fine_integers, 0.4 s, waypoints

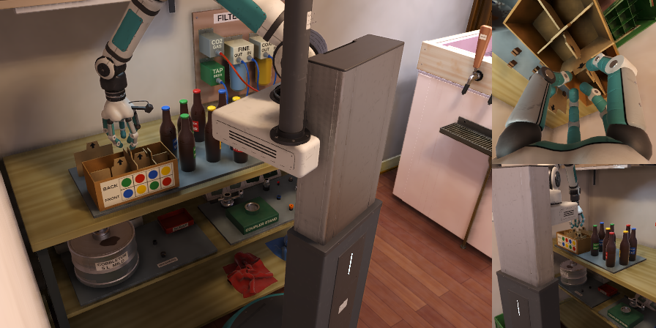R 576 221 185, 0 -1 -100, 27 96 -1, 20, tips 0 -18 147, 41 -13 147, 11 15 147, -11 15 147, -41 -13 147. Base. Camera -579 899 888, 57 -63 -52, -73 -68 1
57597,22128,18532,-4255,-31111,217,2042,0,-1819,14664,4114,-1296,14693,1068,1478,14669,-1080,1466,14706,-4114,-1297,14693,0,0,0

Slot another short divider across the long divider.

59512,22158,17733,-4227,-31089,62,2067,0,-1861,14647,4142,-1344,14714,1118,1479,14599,-1082,1448,14708,-4142,-1344,14714,-20,4,1
